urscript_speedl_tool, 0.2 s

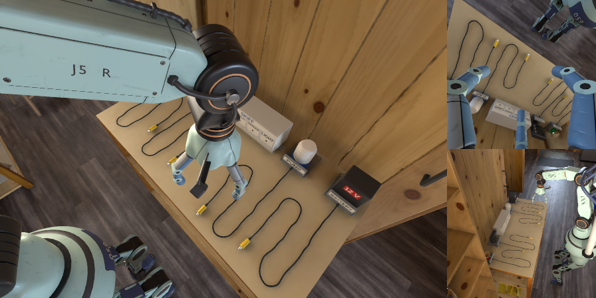R -18 424 208, -5 100 -2, -73 -3 68, 114, tips 0 -66 147, 56 32 147, -56 32 147. Base. Camera 1553, 1 85 53, 100 -1 0

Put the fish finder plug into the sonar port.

speedl(in_tool([-0.021, 0.070, 0.070, -0.12, 0.16, -0.16]), a=5)
rq_move(79)
set_thumb([0.000, 0.020, -0.001])
set_index([-0.032, -0.020, -0.002])
set_middle([0.032, -0.020, -0.002])
set_base([0.000, 0.000, 0.00])
